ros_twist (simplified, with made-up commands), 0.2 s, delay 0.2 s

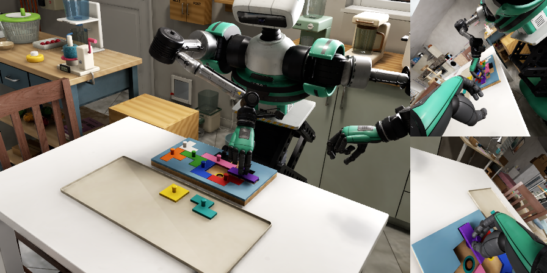R 389 90 53, 5 -2 -100, 93 38 4, 6, tips 15 35 125, 24 55 125, 6 58 126, -10 40 63, -21 39 57. L 322 363 161, 4 -28 -96, -18 94 -29, 26, tips 15 -26 124, 24 -67 125, 6 -67 126, -9 -40 66, -21 -39 59. Base. Camera 1394 571 737, -75 -47 -46, -55 84 3

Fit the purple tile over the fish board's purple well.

right_twist: {linear: {x: 0.000, y: -0.003, z: -0.017}, angular: {x: -0.01, y: 0.01, z: -0.04}}
right_gripper: {position: 0.004}
right_thumb: {thumb_x: 0.000, thumb_y: -0.009, thumb_z: 0.004}
right_index: {index_x: 0.000, index_y: 0.000, index_z: 0.000}
right_middle: {middle_x: 0.000, middle_y: 0.000, middle_z: 0.000}
right_ring: {ring_x: 0.000, ring_y: 0.000, ring_z: 0.000}
right_little: {little_x: -0.001, little_y: 0.000, little_z: -0.005}
left_twist: {linear: {x: 0.000, y: 0.000, z: 0.000}, angular: {x: 0.00, y: 0.00, z: 0.00}}
left_gripper: {position: 0.026}
left_thumb: {thumb_x: 0.000, thumb_y: 0.000, thumb_z: 0.000}
left_index: {index_x: 0.000, index_y: 0.000, index_z: 0.000}
left_middle: {middle_x: 0.000, middle_y: 0.000, middle_z: 0.000}
left_ring: {ring_x: 0.000, ring_y: 0.000, ring_z: 0.000}
left_little: {little_x: 0.000, little_y: 0.000, little_z: 0.000}
cmd_vel: {linear: {x: 0.000, y: 0.000}, angular: {z: 0.00}}
